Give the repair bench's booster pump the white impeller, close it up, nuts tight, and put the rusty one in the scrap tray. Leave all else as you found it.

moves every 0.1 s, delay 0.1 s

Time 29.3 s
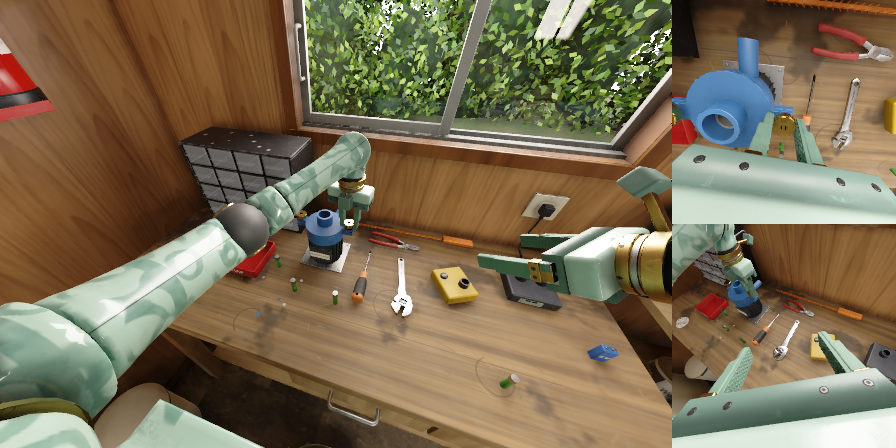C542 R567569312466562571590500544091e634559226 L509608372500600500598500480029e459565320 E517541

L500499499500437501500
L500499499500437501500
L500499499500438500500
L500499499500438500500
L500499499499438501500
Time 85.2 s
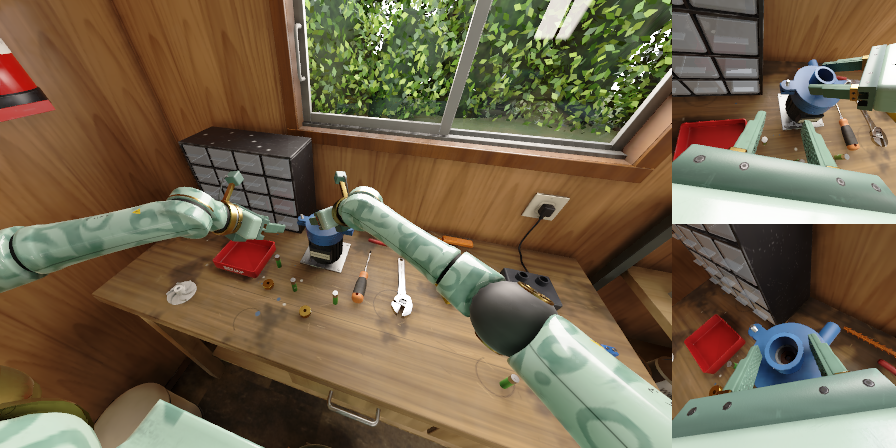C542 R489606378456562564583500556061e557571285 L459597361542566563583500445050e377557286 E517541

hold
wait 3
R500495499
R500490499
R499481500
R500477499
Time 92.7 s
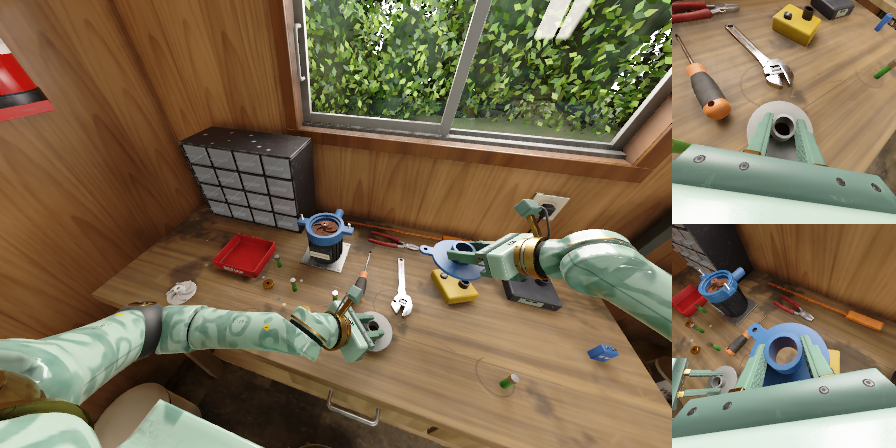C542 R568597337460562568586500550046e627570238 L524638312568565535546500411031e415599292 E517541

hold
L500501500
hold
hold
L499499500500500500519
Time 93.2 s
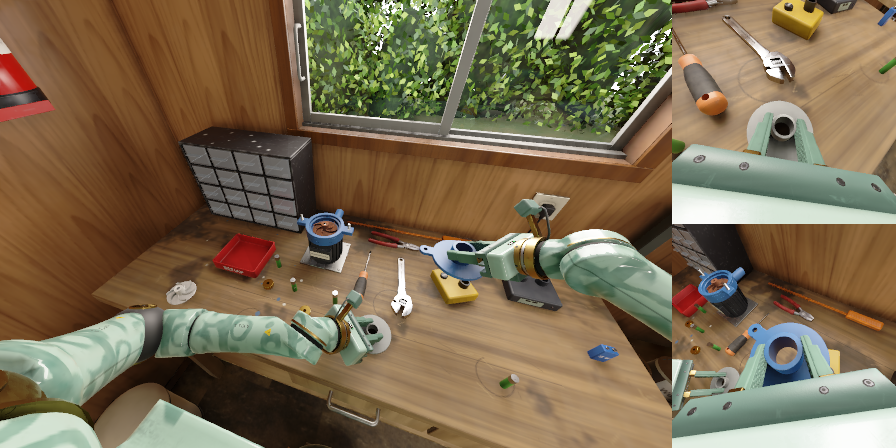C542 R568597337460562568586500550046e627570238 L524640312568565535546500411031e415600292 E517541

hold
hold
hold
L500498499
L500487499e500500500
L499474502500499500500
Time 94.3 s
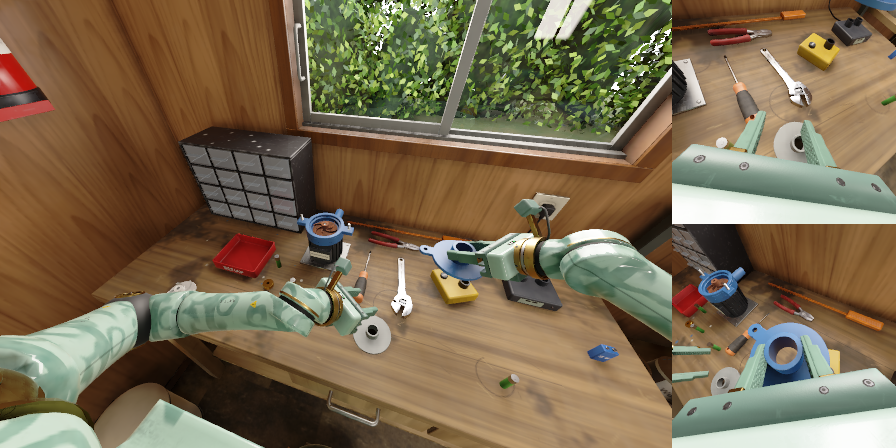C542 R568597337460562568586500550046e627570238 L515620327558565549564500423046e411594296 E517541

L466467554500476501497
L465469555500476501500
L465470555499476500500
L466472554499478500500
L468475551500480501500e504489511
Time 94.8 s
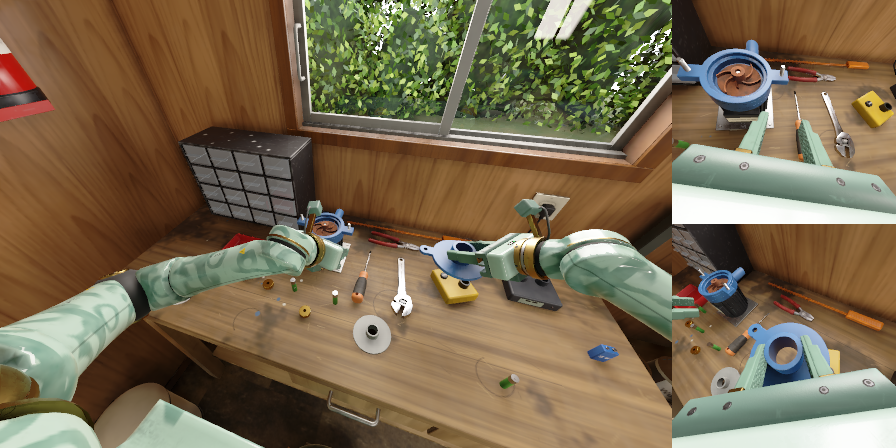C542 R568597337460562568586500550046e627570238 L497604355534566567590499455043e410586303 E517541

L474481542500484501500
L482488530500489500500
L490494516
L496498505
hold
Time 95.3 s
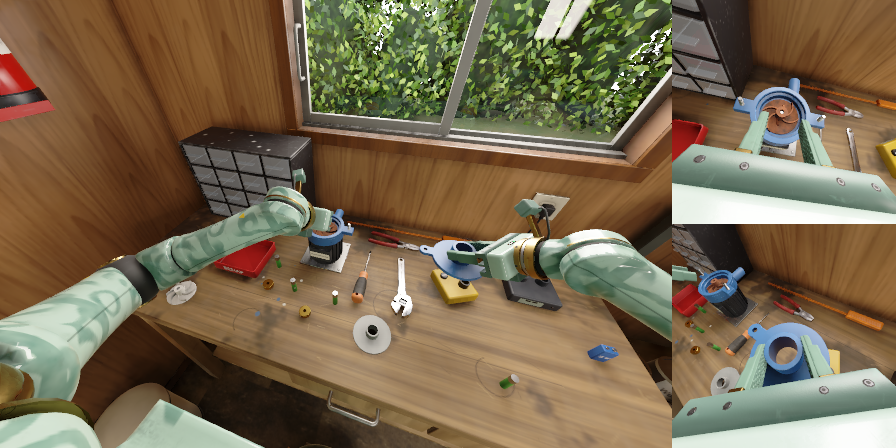C542 R568597337460562568586500550046e627570238 L488599369522566571596499471043e411583306 E517541

hold
hold
hold
L501500499
hold
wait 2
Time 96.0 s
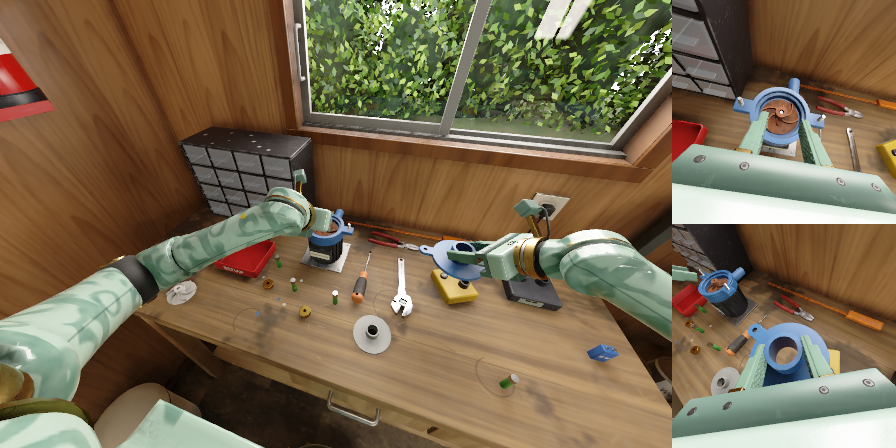C542 R568597337460562568586500550046e627570238 L489599369522566572596500471043e411583306 E517541

L501509507
L504518514
L505521516
L504518514
L503514512
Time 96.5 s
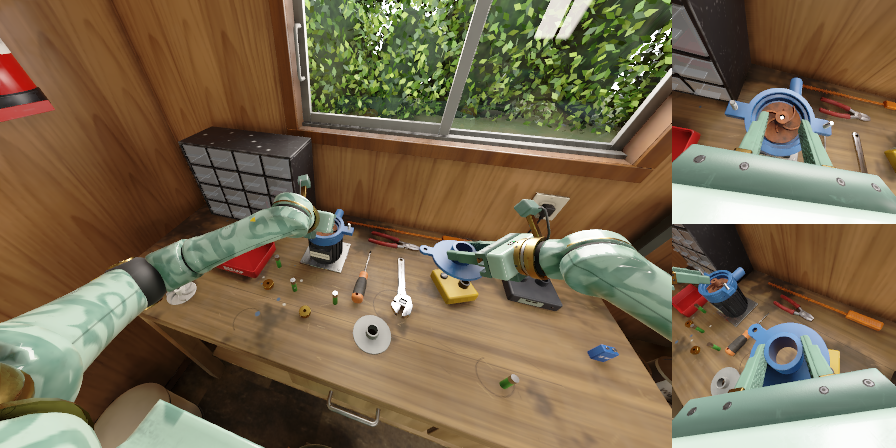C542 R568597337460562568586500550046e627570238 L490607375522566571596500471043e414585306 E517541

L503510510
L502506507
L502505505
hold
L500500501
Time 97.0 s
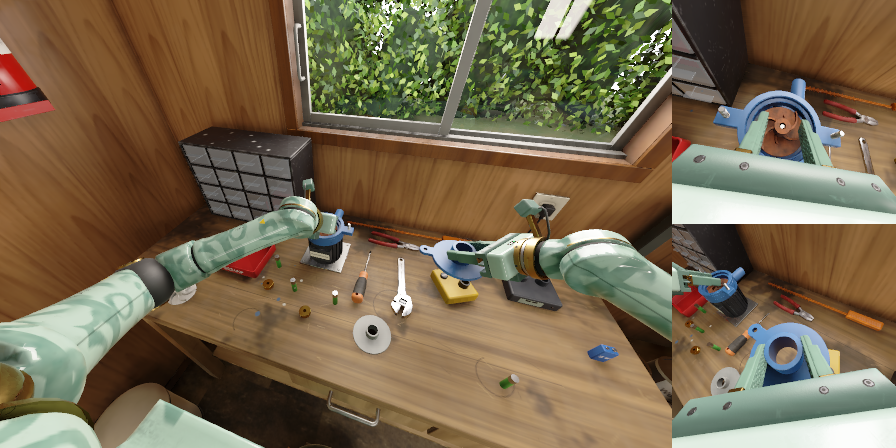C542 R568597337460562568586500550046e627570238 L492611379522566571596500471043e416585306 E517541

hold
L499500500500501500466
L500500499
hold
hold
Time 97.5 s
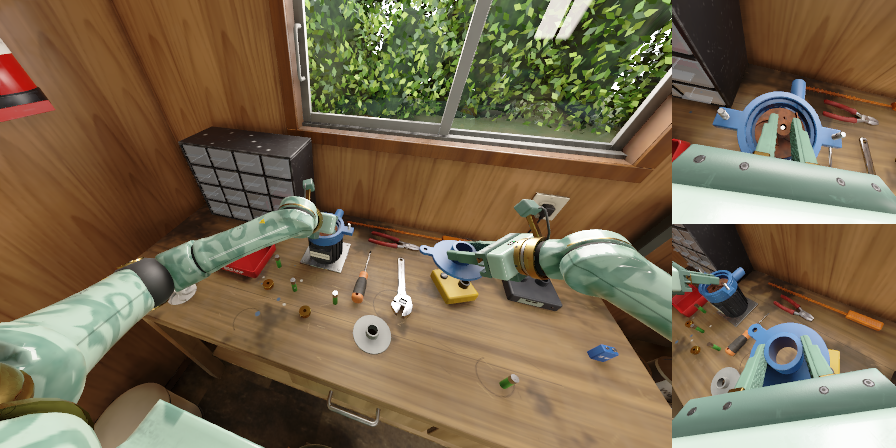C542 R568597337460562568586500550046e627570238 L492611379523566571595500470018e416585306 E517541

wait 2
L500495499
L500490499
L500485499
L500481499
L500480499
L499479499
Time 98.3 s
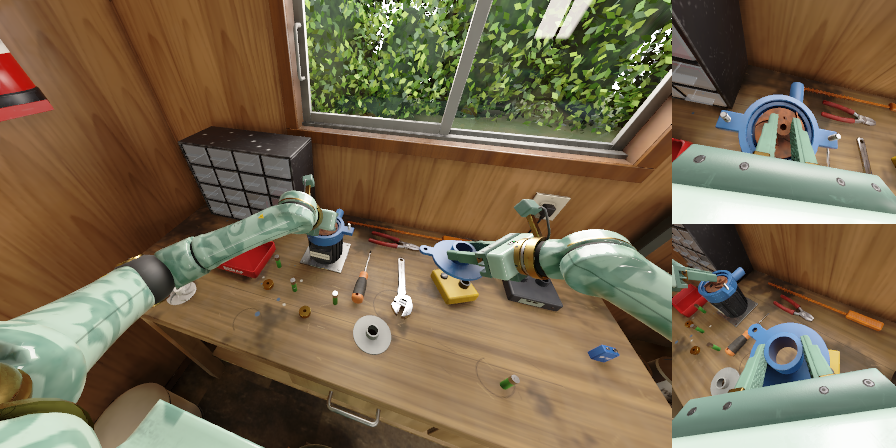C542 R568597337460562568586500550046e627570238 L492606379522567571595500470018e416583308 E517541

L495478498
L487475499
L469480498
L451490496500499500500
L439502495
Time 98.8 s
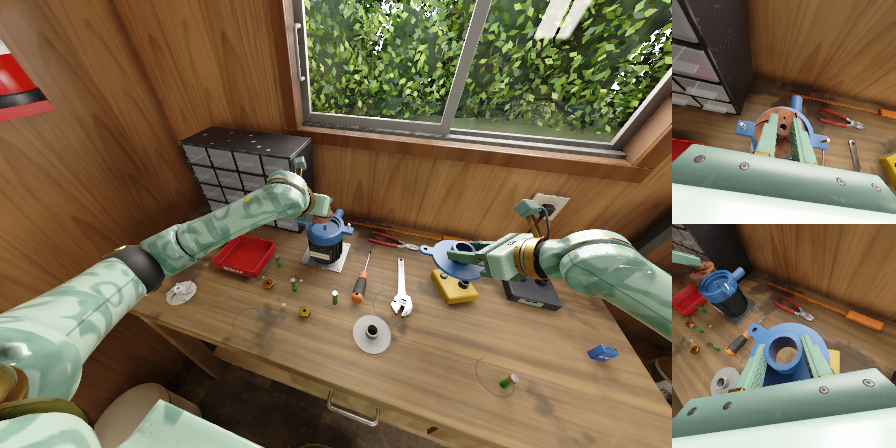C542 R568597337460562568586501550046e627570238 L483595378523566571595500470018e405577306 E517541

L434512495e447485467
L435519496
L436523496
L438527495
L439531495
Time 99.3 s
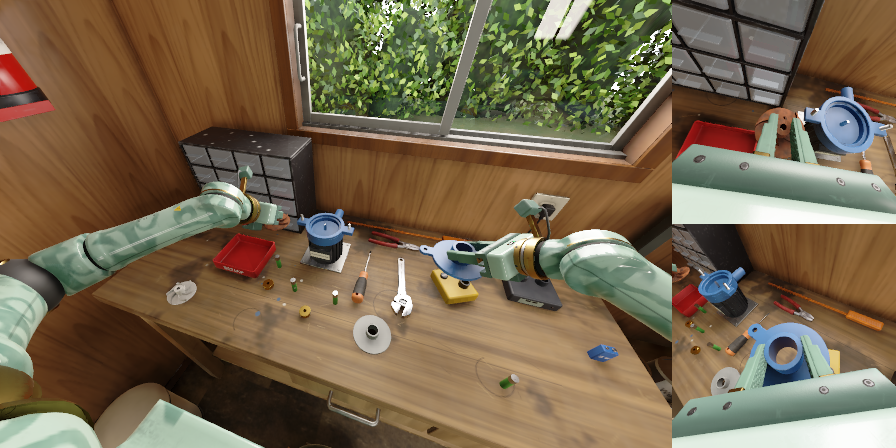C542 R568597337460562568586500550046e627570238 L450604376522566572596500471018e381566288 E517541

L444536496500499500500
L452539496
L467537497
L482530498
L493517498
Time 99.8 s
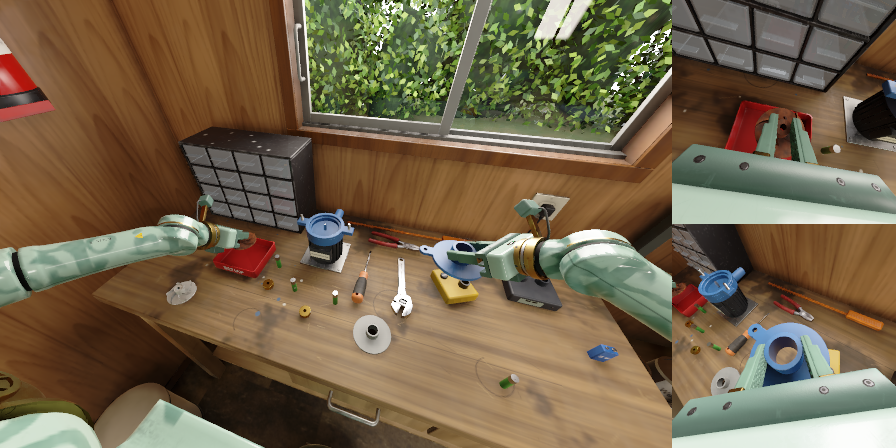C542 R568597337460562568586500550046e627570238 L427622374522566572596500471018e375561280 E517541

L498506499
hold
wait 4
L500498500
hold
hold
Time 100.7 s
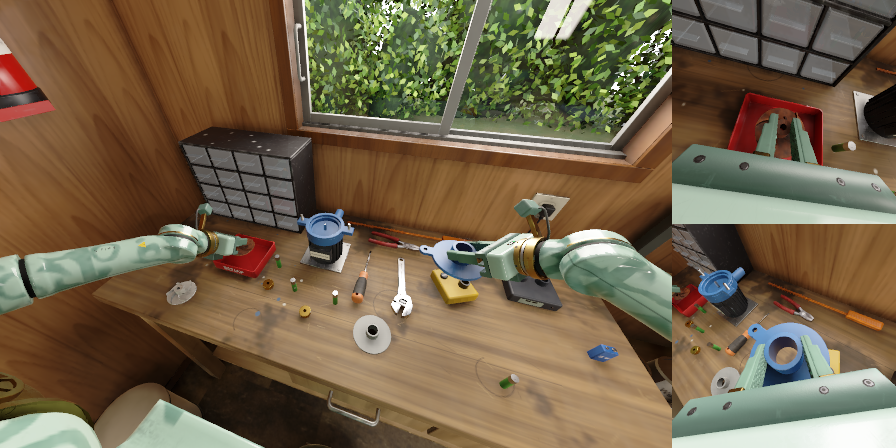C542 R568597337460562568586500550046e627570238 L426625374522566572596500471018e375562280 E517541

hold
L501508499
L502517499
L502522499
L501520499
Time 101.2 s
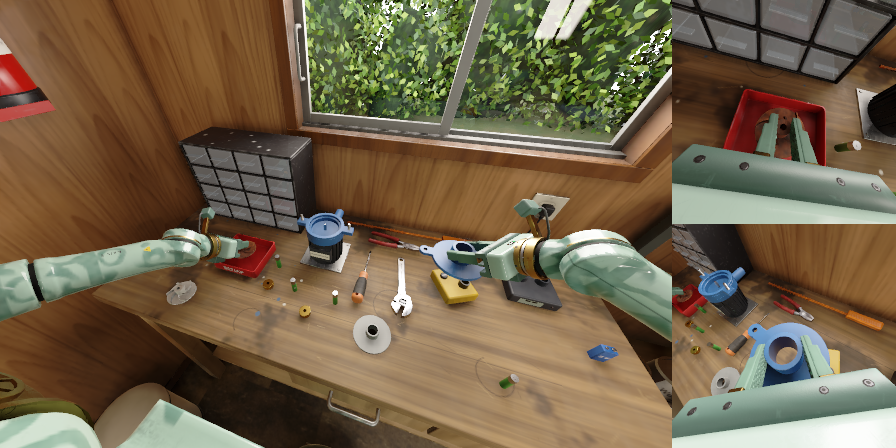C542 R568597337460562568586500550046e627570238 L426631374522566572596500471018e376566280 E517541

L500516499
L500513499
L500510499
L500508500
hold
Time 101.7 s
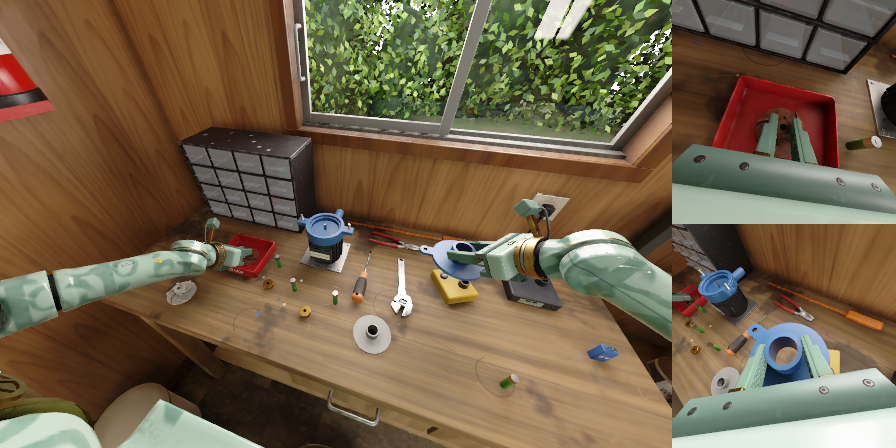C542 R568597337460562568586500550046e627570238 L426637374522566572596500471018e378570280 E517541

hold
hold
L500502499500500500524
hold
hold
hold
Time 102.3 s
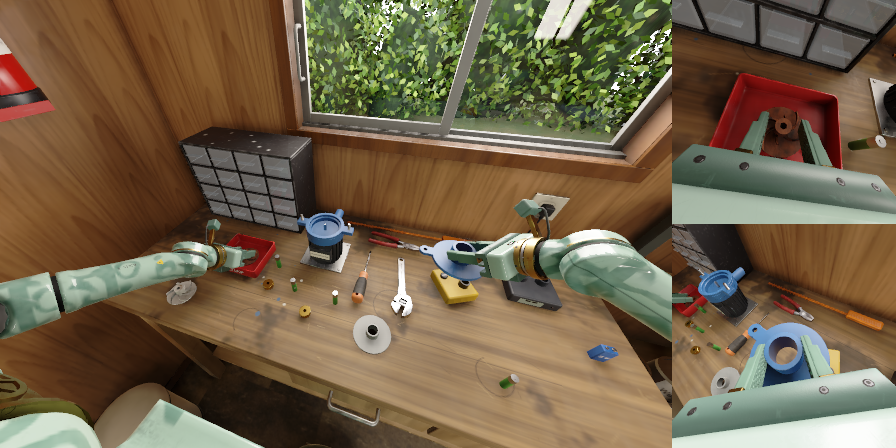C542 R568597337460562568586500550046e627570238 L426638374522566572596500471042e378571280 E517541

L500492499
L499480499
L495473494500497500500
L487474485500493500500
L476480471499488500500
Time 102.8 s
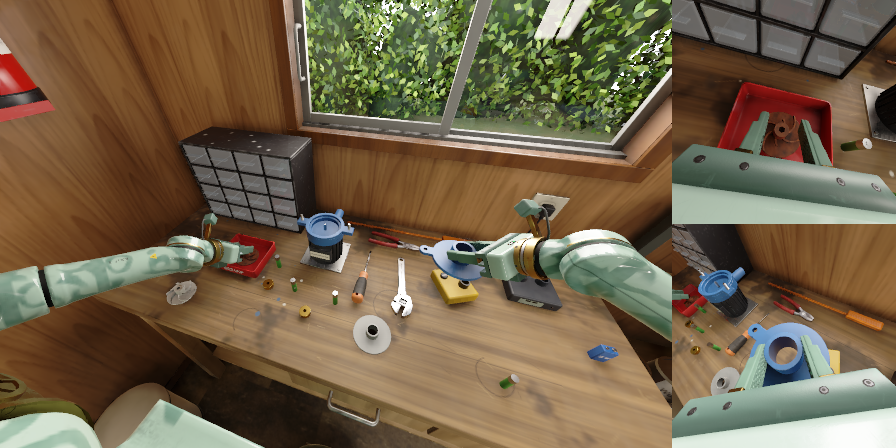C542 R568597337460562568586500550046e627570238 L425630373520566572597500474042e374563279 E517541

L465486457499483501500
L460491449499480501500
L458495445500478500500
L458498446500477500500
L457501447500478500500
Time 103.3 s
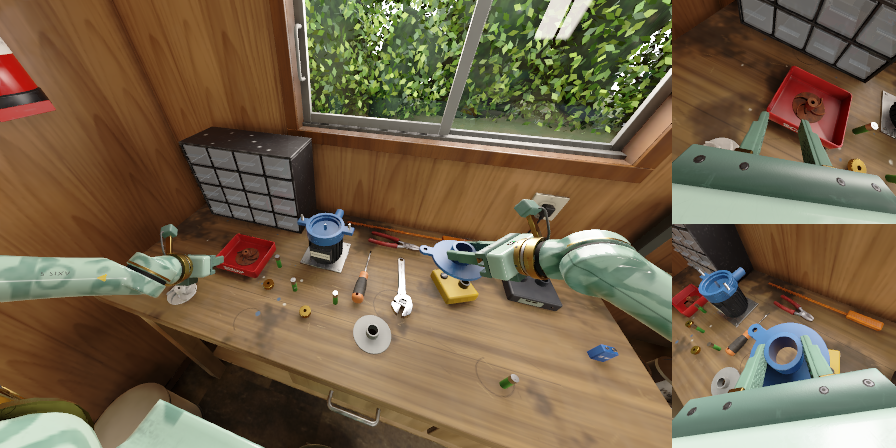C542 R568597337460562568586500550046e627570238 L407625349496567574600500506042e370536275 E517541

L461503454500482500500
L468505465499486500500
L479505478499491500500
L490503490
hold
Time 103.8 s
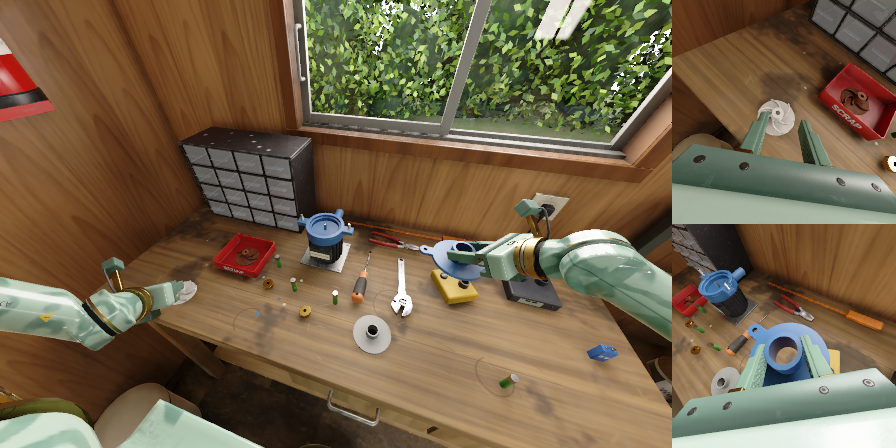C542 R568597337460562568586500550046e627570238 L392626331478567571595499530042e371528275 E517541

L499500499
hold
L500500499
hold
L500501499
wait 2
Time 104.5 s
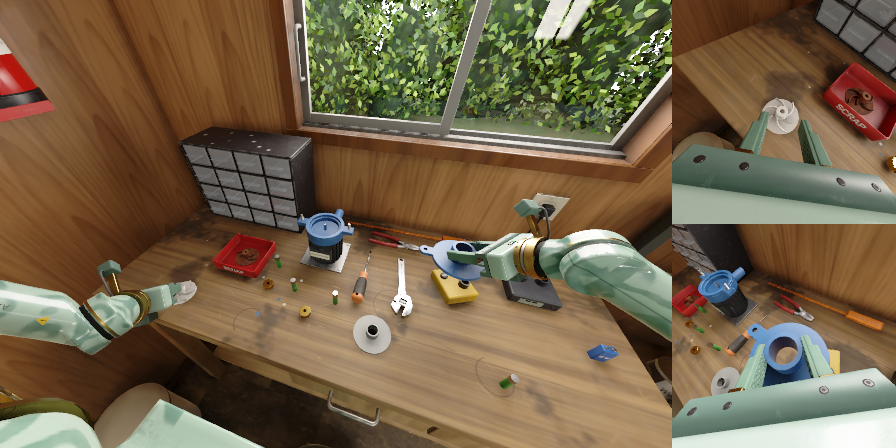C542 R568597337460562568586500550046e627570238 L392627331478567571595500530042e371528275 E517541

hold
L497508506500501500500
L495516514500502500500
L494519516500502500500
L495517514500502500500
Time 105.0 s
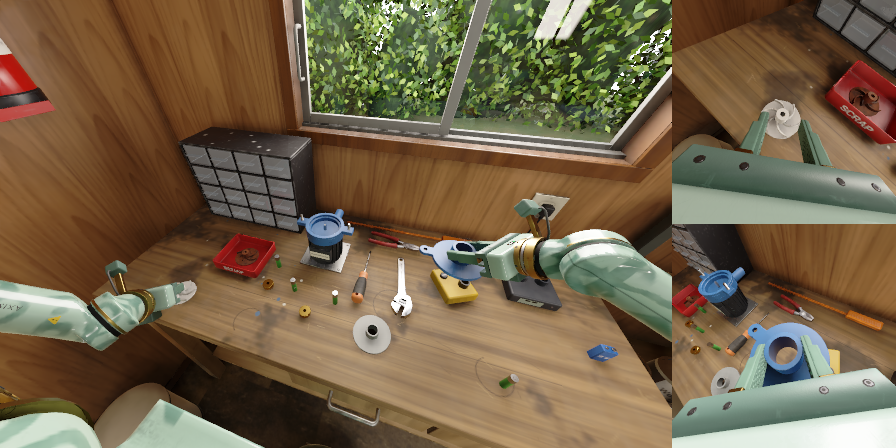C542 R568597337460562568586500550046e627570238 L390632336479567571596500529042e370534274 E517541

L497513512
L497510509
L498506507
L498504505
L499502503
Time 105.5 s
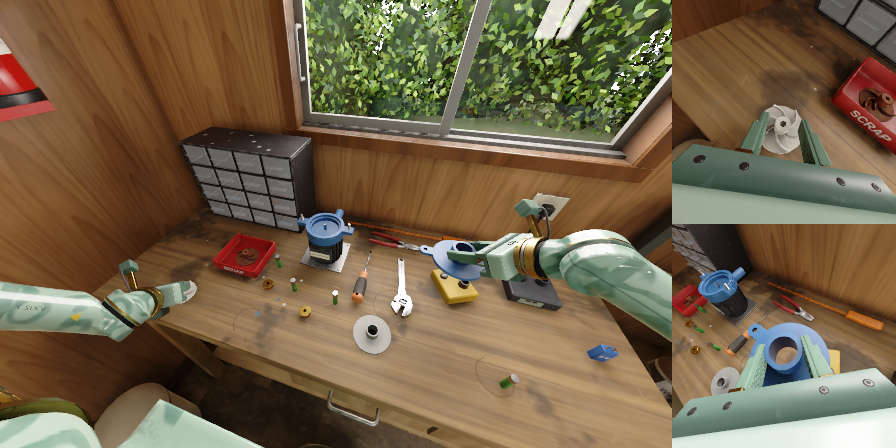C542 R568597337460562568586500550046e627570238 L389637341480567571596500527042e369541274 E517541

L500501501
hold
hold
L499500499500500500467
hold
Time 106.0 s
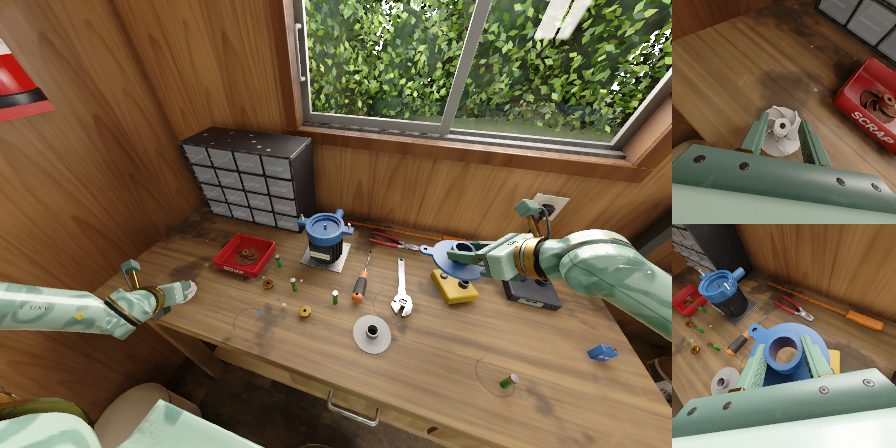C542 R568597337460562568586500550046e627570238 L389638341480567571596500527040e369541274 E517541

hold
L500499500
hold
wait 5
L502489501500501500500
L507478502500502500500
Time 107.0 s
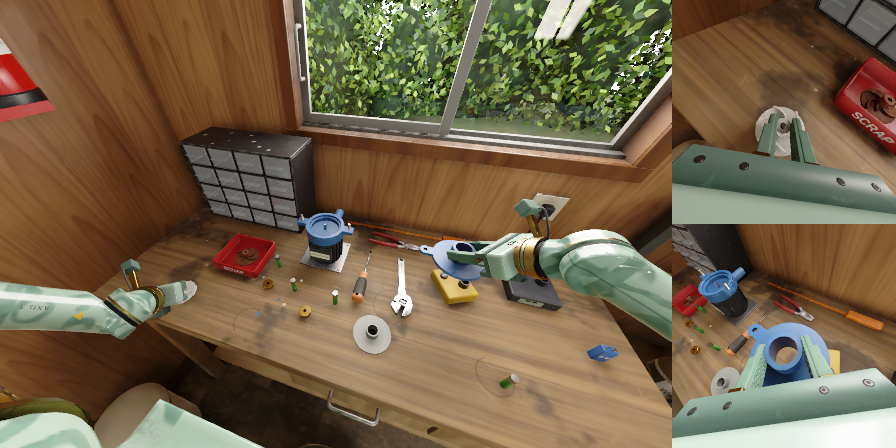C542 R568597337460562568586500550046e627570238 L389636341480567571596500527018e370540274 E517541

L523470508500504500500
L539467514501506500500
L550467518500508500500
L556469521500509500500
L559471521500510500500
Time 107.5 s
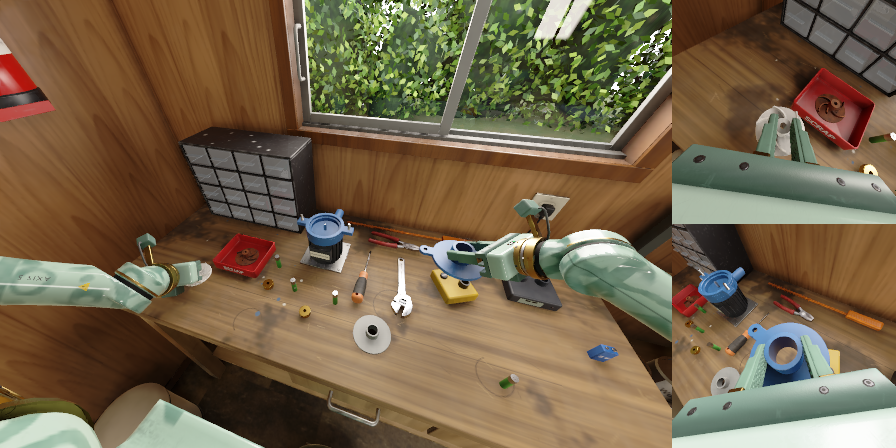C542 R568597337461562568586500550046e627570238 L408620348487567573599501516018e370538275 E517541

L560471522501510499500
L560473522501511499500e510558508
L561474522501511499500e520563516
L563475522501511500500e530560525
L563477521500511500500e538551532
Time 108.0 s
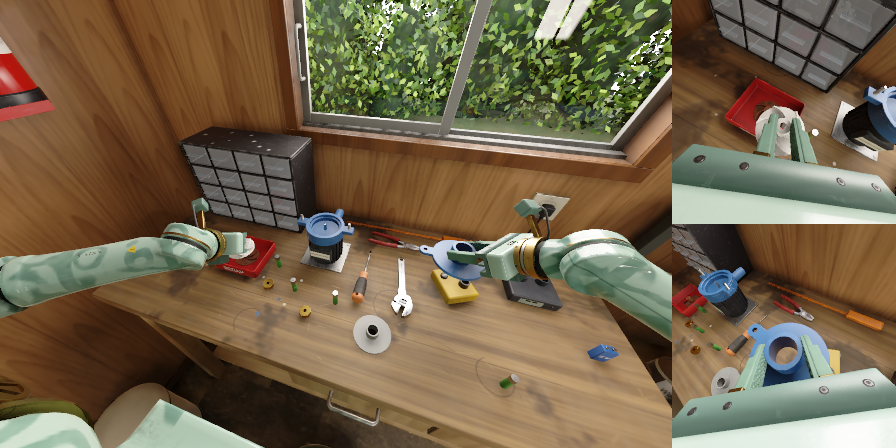C542 R568597337461562568587500550046e627570238 L440607360501567574600500498018e377567281 E517541

L563478521500512500500e544541536
L563480521501511500500
L563481521501510499500
L563484521501510499500
L562489521500509499500
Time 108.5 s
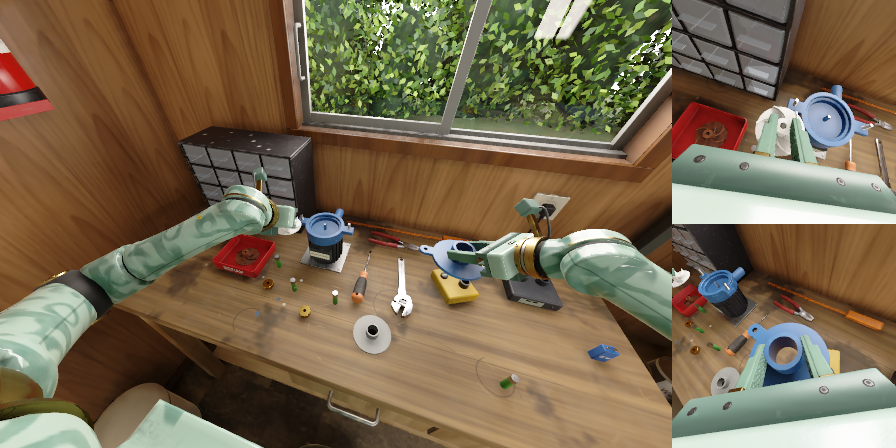C542 R568596337461562568587500550046e627570238 L472597372515567573598500479018e403583301 E517541

L556496519500508500500
L542505514501506500500
L525512508501504499500
L509511503
L501505500
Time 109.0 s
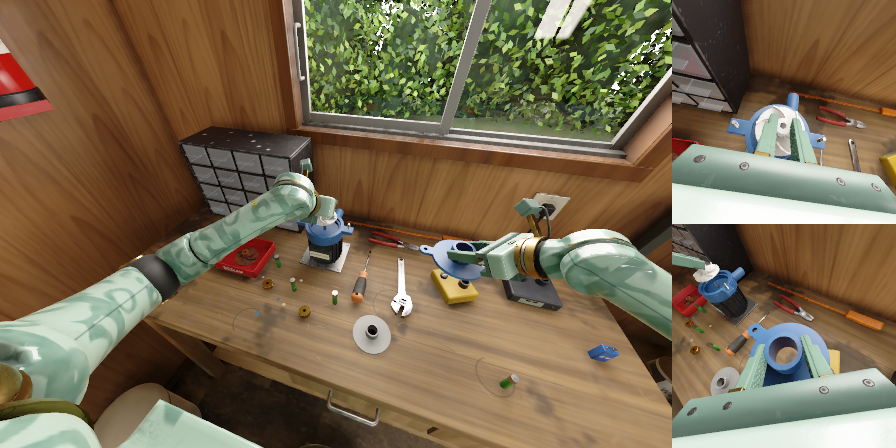C542 R568596337460562568586500550046e627570238 L492599378522567571595500470018e419585308 E517541

hold
L499500499
hold
hold
hold
L499500499
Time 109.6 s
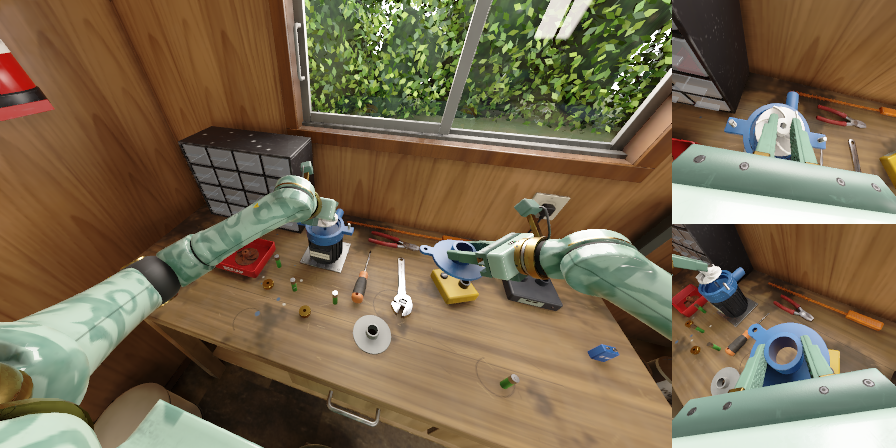C542 R568596337460562568586500550046e627570238 L491599378522567571595500470018e418585307 E517541

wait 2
L499499500
hold
L500500500
L500503499
L500505499
L500506499
